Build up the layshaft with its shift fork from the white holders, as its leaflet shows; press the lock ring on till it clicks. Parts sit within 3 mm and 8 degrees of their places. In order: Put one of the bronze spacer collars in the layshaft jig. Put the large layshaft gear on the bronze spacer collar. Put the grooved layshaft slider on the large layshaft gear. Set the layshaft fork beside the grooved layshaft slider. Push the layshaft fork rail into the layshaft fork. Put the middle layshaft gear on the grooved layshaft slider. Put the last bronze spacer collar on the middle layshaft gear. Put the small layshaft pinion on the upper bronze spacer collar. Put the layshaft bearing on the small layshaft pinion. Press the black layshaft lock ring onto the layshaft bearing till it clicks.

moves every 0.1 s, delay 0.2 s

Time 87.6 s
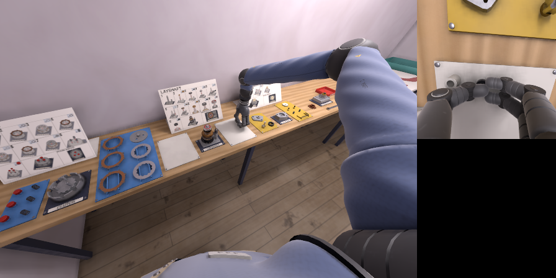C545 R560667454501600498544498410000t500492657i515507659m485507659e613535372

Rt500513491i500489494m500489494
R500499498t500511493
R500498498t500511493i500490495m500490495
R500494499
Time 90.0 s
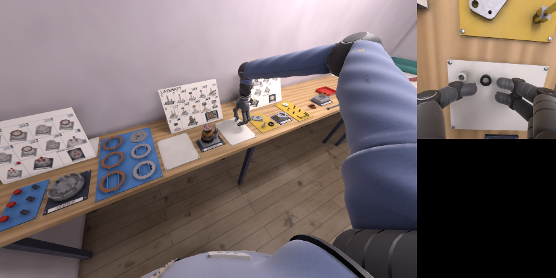C545 R559660456501600498544497410034t500471658i515528660m485528660e612532372

R500512498
R501512497499501499500t500498502
Rt500503503i500496500m500496500
R501511498t500504503i500495500m500495500
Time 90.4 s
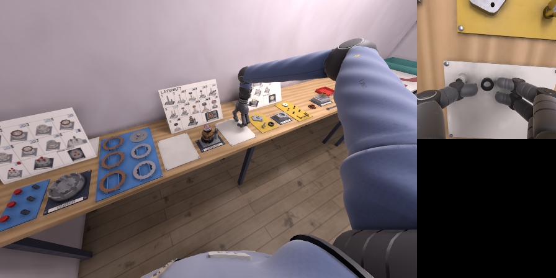C545 R558665457500600500544500410032t500473656i515528660m485528660e613536372

Ri500495500m500495500
Rt500503502i500495500m500495500
Ri500495500m500495500
Rt500502502i500495500m500495500
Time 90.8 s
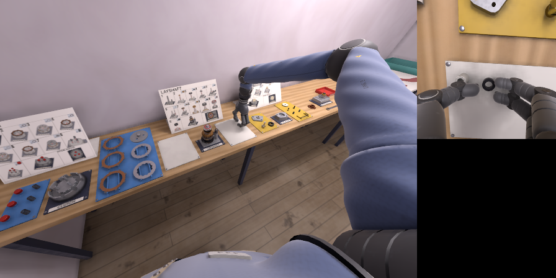C545 R558665458500600502544502410024t500476656i515523660m485523660e614536372

Rt500498502i500495500m500495500
Ri500495500m500495500
Ri500495500m500495500
Ri500495500m500495500
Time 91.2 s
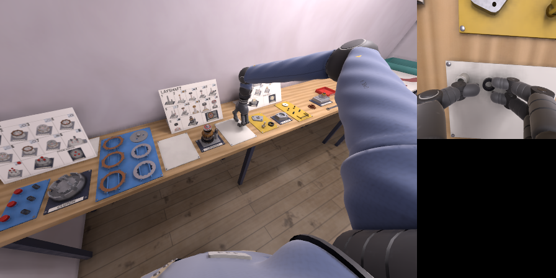C545 R558665458500600502544502410019t500476657i515518660m485518660e614536372

Ri500495500m500495500
Ri500495500m500495500
Ri500495500m500495500
Rt500504502i500499499m500498499
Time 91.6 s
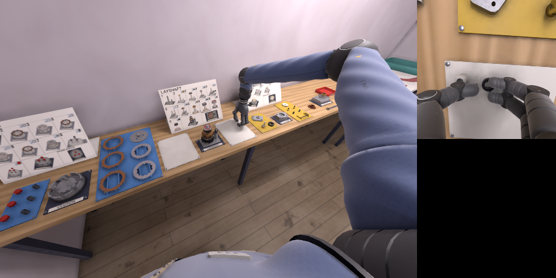C545 R558665457500600501544501410013t500475656i515511660m485511660e613536372

Rt500510499i500495497m500495497
Rt500516496i500490494m500490494
Rt500520492i500487492m500487492
Ri500489494m500489494
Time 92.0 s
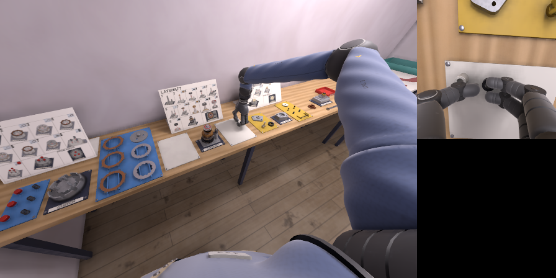C545 R558665458500600501544501410006t500478656i515507658m485507659e613536372

Rt500510497i500493497m500493497
Rt500505500i500495499m500495499
Rt500503501i500498500m500498500
Rt500499502i500501501m500501501
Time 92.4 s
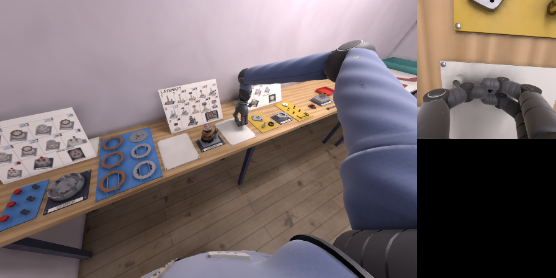C545 R558667456501600500544500410000t500491652i515500655m485500655e612537372

Rt500496503i500503502m500503502
Rt500494504i500505503m500505503
R501501499i500504502m500504502
R501497500t500496503i500503502m500502501
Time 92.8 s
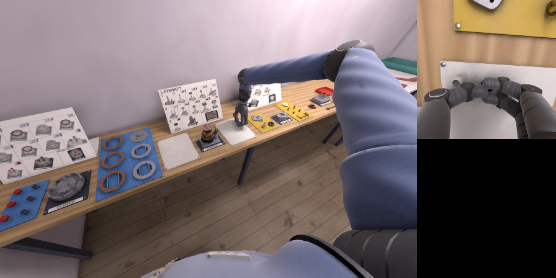C545 R558667456501600499544499410000t500491654i515502657m485503658e612537373

R500491500t500498501i500501500m500501500
R500488500t500494502i500505501m500505501
R500486499t500487503i500515501m500515501
R500486498t500483504i500520502m500520502e497493500
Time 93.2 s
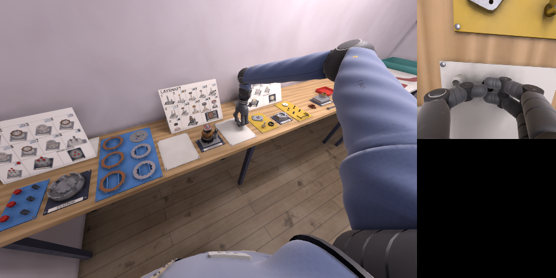C545 R559665456501600498544498410000t500489656i515505658m485505659e612535372

R500484497i500518501m500518501
R499485497
R499487498t500497500
R499492499t500499499
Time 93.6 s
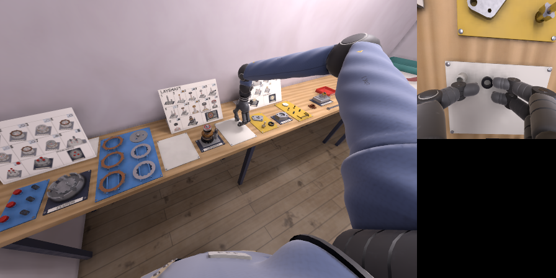C545 R559660455501600498544498410029t500472660i515524660m485524660e612531371

R499496499
hold
hold
hold
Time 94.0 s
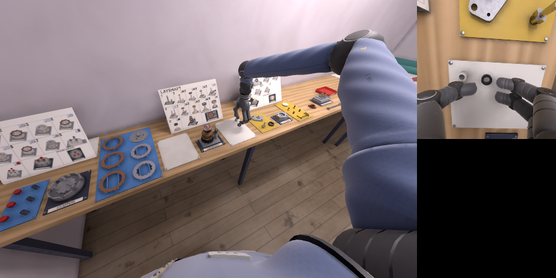C545 R559657455501600498544497410034t500471659i515527660m485527660e612530371

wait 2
R500505498
R500512497499499500500
R501519497
R500521499
R500518499
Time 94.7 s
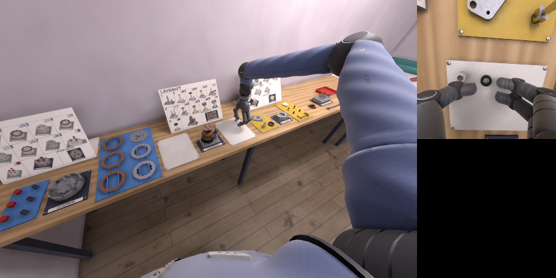C545 R559660455501600497544497410034t500471659i515527660m485527660e612532371

R500515497t500499501
hold
R500514498497500498500t500505502i500496500m500496500
Rt500505502i500495500m500495500
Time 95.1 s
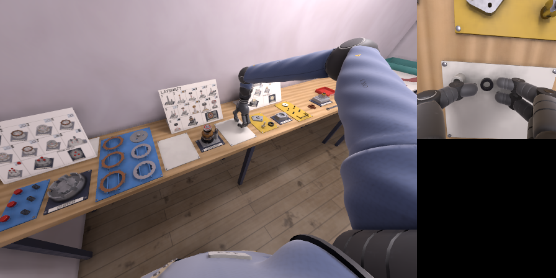C545 R559665456500600500544500410033t500472657i515527660m485527660e614536372

Rt500504502i500495500m500495500
R502513495t500503502i500495500m500495500
Rt500503502i500495500m500495500
Ri500495500m500495500
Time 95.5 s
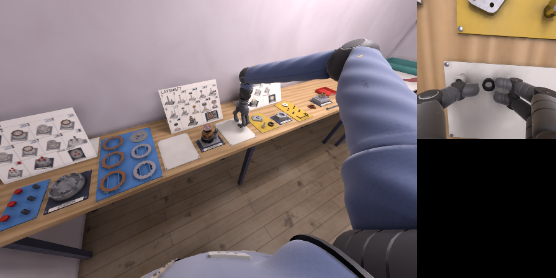C545 R559665457499600502544502410025t500476657i515523660m485523660e614536372

Rt500504501i500495500m500495500
Rt500505501i500495500m500495500
Rt500506501i500495500m500495500
Ri500495500m500495500
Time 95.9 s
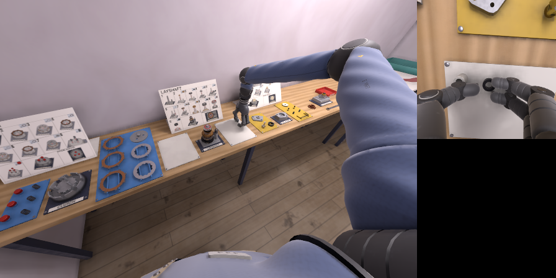C545 R559665457499600502544502410019t500476658i515518660m485518660e614536372

Rt500507500i500495500m500495500
Rt500507500i500495500m500495500
Rt500504500i500495500m500495500
Rt500505499i500499499m500499499
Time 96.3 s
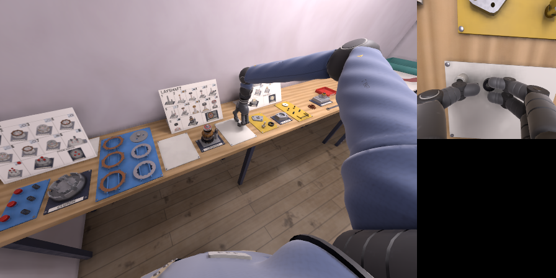C545 R559665457499600502544502410013t500477659i515512660m485512660e614535372

Rt500509497i500497498m500496498
Rt500514495i500494496m500493496
Rt500516494i500492495m500492495
Rt500511497i500493497m500493497
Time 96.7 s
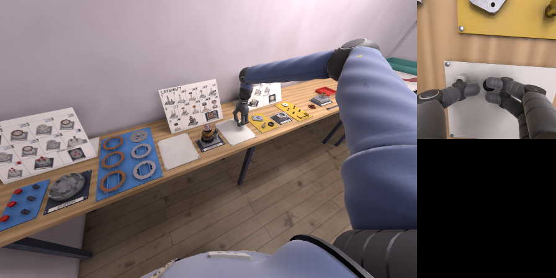C545 R559665457500600501544501410008t500478658i515508659m485508659e614536372

Rt500505499i500495499m500495499
Rt500504500i500495500
Rt500505499
hold
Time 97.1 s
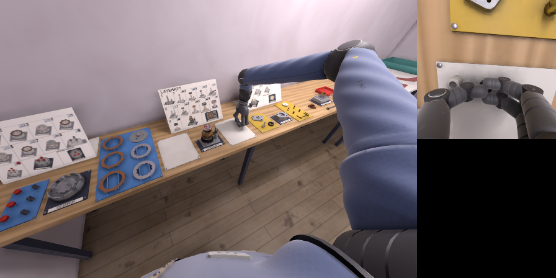C545 R559667455501600498544498410000t500491653i515502655m485502656e612536372

hold
R499497499t500504499i500496499m500497499
R499491499t500503500i500497500m500498500
R499486499t500498501i500504501m500504501
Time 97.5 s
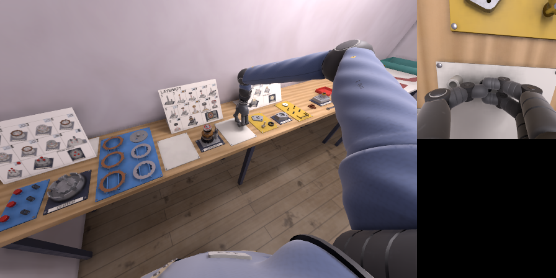C545 R559667455502600497544497410000t500491654i515502656m485502656e611536373

R499484498t500488503i500514502m500514502
R499488498t500481505i500519502m500519502
Rt500482504i500520502m500520502
Ri500515501m500514501
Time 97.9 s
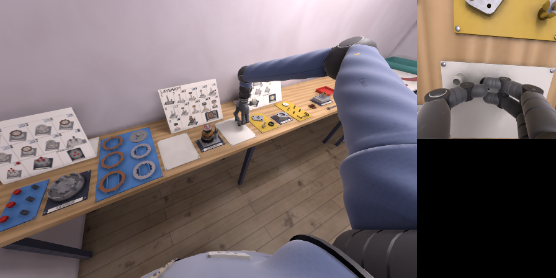C545 R559663455502600497544497410000t500488656i515506658m485506658e612534372

hold
Rt500499499i500504500m500504500
hold
hold
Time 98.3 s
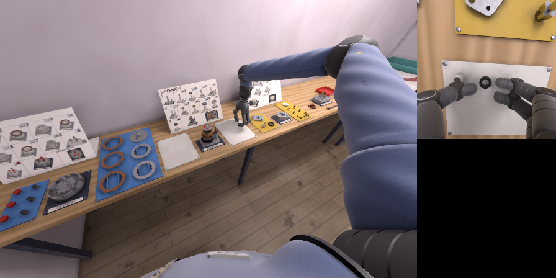C545 R559662455502600497544496410033t500471660i515527660m485526660e611533372

R500503499
R500508500501500501500
R500511500
R500511500
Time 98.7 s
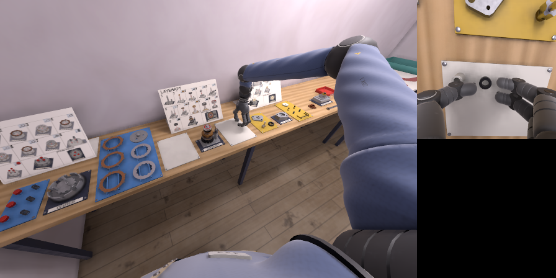C545 R559663455502600497544496410034t500471659i515528660m485528660e611534372

R500514499
R500516498
Rt500497502
Rt500496503
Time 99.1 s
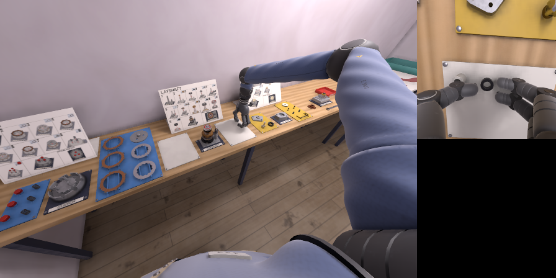C545 R559665457499600501544501410032t500473657i515528660m485528660e614536372

Rt500495504
Rt500495505
R501514498495500497500t500502504i500496500m500496500
Rt500504503i500495500m500495500
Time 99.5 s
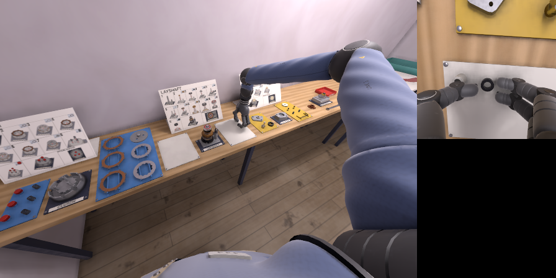C545 R559665457498600503544503410031t500474656i515528660m485528660e616536372

Rt500504502i500495500m500495500
Rt500503502i500495500m500495500
Ri500495500m500495500
Rt500502502i500495500m500495500
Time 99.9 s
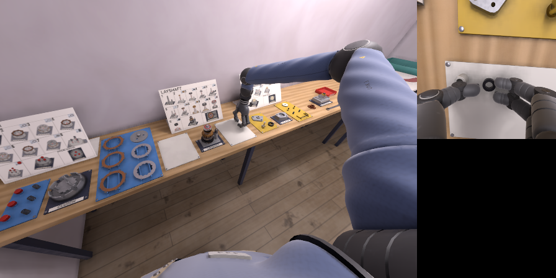C545 R559665458498600503544504410022t500477656i515522660m485522660e616536372

Rt500503502i500495500m500495500
Rt500504502i500495500m500495500
Rt500505502i500495500m500495500
Ri500495500m500495500
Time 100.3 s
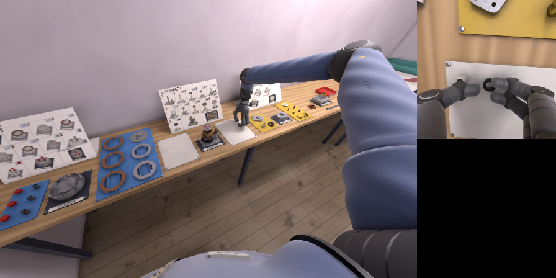C545 R558665458498600503544504410017t500478657i515517660m485517660e616536372

Rt500506501i500495500m500495500
Ri500495500m500495500
Rt500501501i500495500m500495500
Rt500503500i500499500m500499500
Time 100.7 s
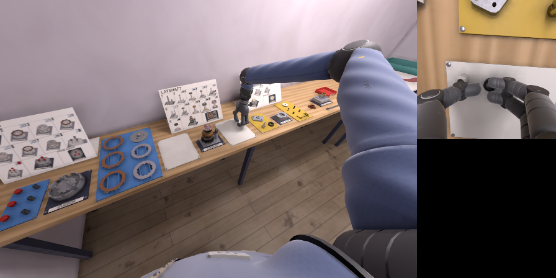C545 R558665458498600503544503410010t500479658i515512660m485511660e615536372

Rt500506499i500499499m500499499
Ri500499499m500499499
hold
hold
Rt500506500
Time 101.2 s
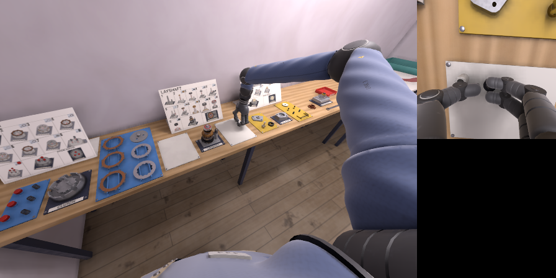C545 R558665458499600503544503410007t500479657i515508659m485508659e615536372

hold
hold
Ri500499500m500499500
hold
hold
Rt500507500
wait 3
R504508493t500505500i500501500m500501500
R504500493t500499501i500509501m500509501e486498506
R503492495495499498500t500492503i500517501m500517501
R500482498497495498500t500488502i500519501m500519501
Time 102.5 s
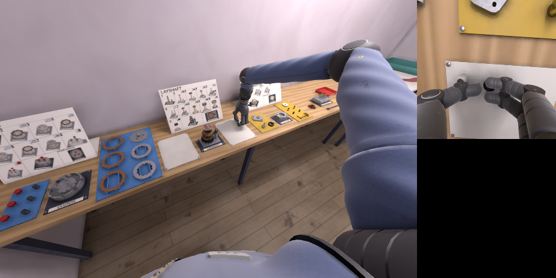C545 R559665457499600501544502410002t500483657i515507659m485507659e615535371

R498479498498482499500t500490500
R498482498499470499500t500495499i500507500m500507500e492492502
R499487498500467499500e495499502
R500492499500472499500
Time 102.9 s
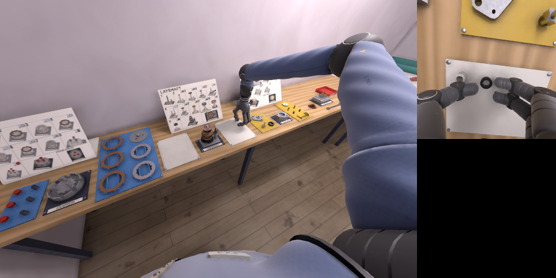C545 R559660455501600499554498416030t500472659i515525660m485525660e613531371

R500495499499483500500t500501500
R499496499500493500500t500501500
R499498499500498500500
hold
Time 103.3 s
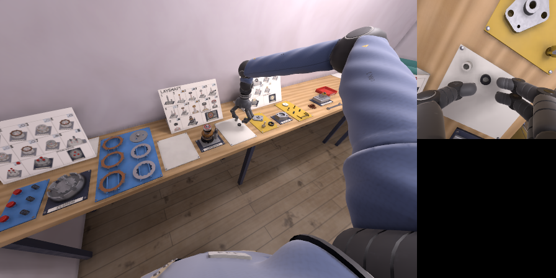C545 R559656455502600498582497443034t500471658i515528660m485528660e612528371

hold
R499505499
R499513499
R499520498
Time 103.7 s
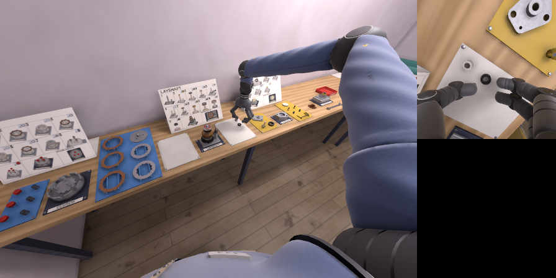C545 R559656455502600498583497444034t500471658i515528660m485528660e612529371

R499522498
R499518498
R499512499e499517503
R499505499e500514502
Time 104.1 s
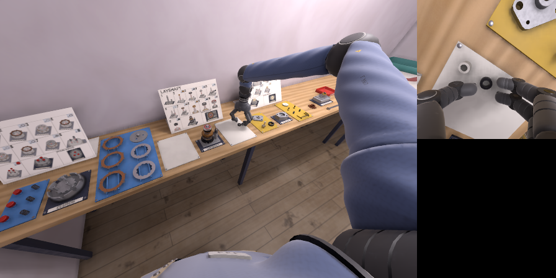C545 R559664455502600498583497444034t500471658i515528660m485528660e611533372

hold
hold
Rt500504500i500496500m500496500
Rt500505500i500495500m500495500
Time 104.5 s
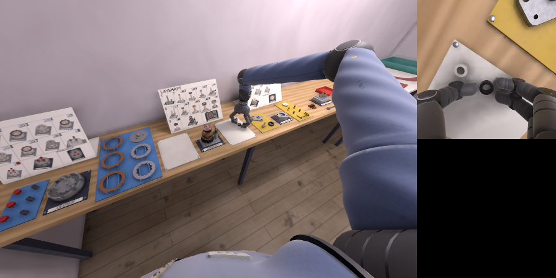C545 R559668455502600498583498444034t500471658i515528660m485528660e611536372

Ri500495500m500495500
Rt500503500i500495500m500495500
Rt500502500i500495500m500495500
Rt500502500i500495500m500495500
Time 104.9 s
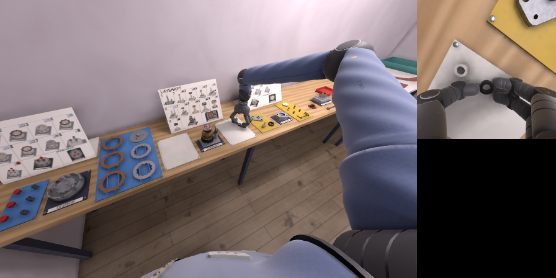C545 R559668455502600498583498444025t500476658i515523660m485523660e611536372

Rt500503500i500495500m500495500
Rt500504500i500495500m500495500
Rt500499500i500499500m500499500
Rt500506497i500495497m500495497
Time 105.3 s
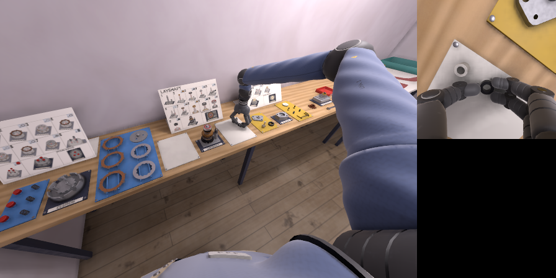C545 R559667455502600498583498444018t500478659i515518661m485518661e611536372

Rt500512492i500489493m500490493
Rt500517490i500486492m500486492
hold
Rt500518491i500484492m500484492
hold
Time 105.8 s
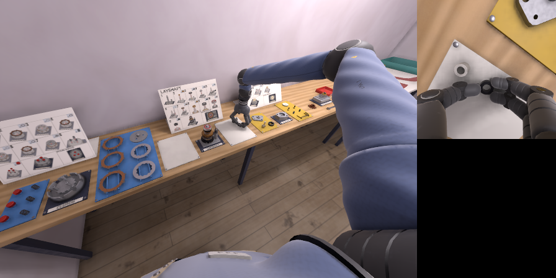C545 R559667455502600498583497444017t500478658i515518661m485518660e611536372

hold
hold
R500491499
R498482497
R490469492500501500500
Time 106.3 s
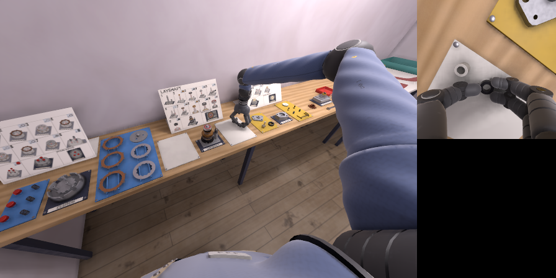C545 R559667455502600498583497444016t500479658i515518661m485518661e611536372

R480461485500502500500
R468463476500503499500
R458470470500503499500
R453475467499503500500e489487502
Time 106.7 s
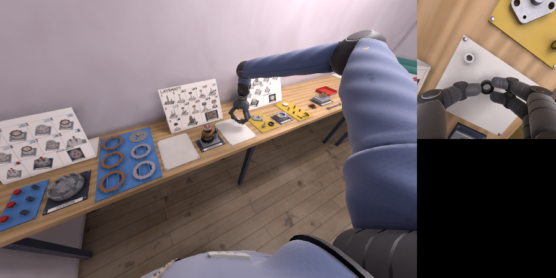C545 R554655451502600499582498442016t500479658i515518661m485518661e613530370

R453474467499504500500
R455475466499504500500
R454475466500504500500
R454475466499504500500e479478502
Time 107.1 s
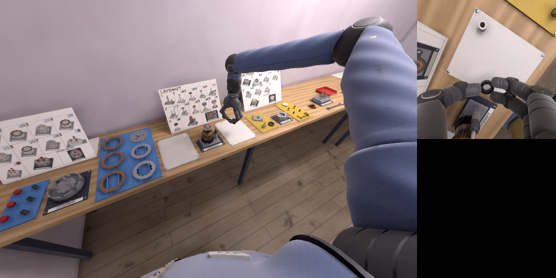C545 R535644438503600499579497438016t500479658i515518661m485518661e610523370

R454475466499503500500e474472502
R454474466499503500500t500517491i500483490m500483490e476478502
R454476466499504500500e478487503
R460481470499504500500e478488503
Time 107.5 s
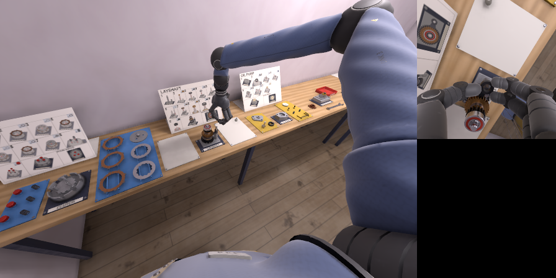C545 R514633422502600499575498434016t500479658i515518661m485518661e601512371

R467486476499503500500e477481500
R479496485e483486500
R490505492e492499502
R497506497
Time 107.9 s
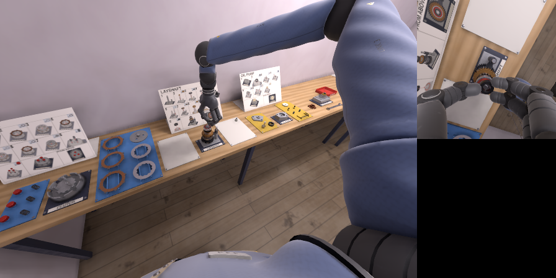C545 R501628412503600498572497431016t500479659i515518661m485518661e592505371

R500502499500500501500
hold
hold
R499502499
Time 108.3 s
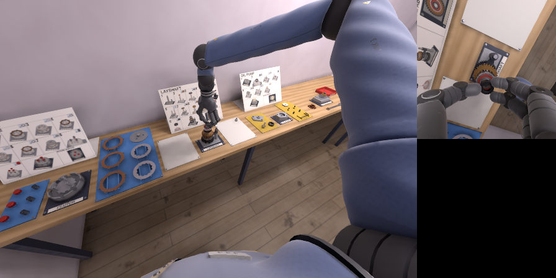C545 R500630412502600498572497431016t500479659i515518661m485518661e591506371

R498506500
R499510500
R499511499
R500511498
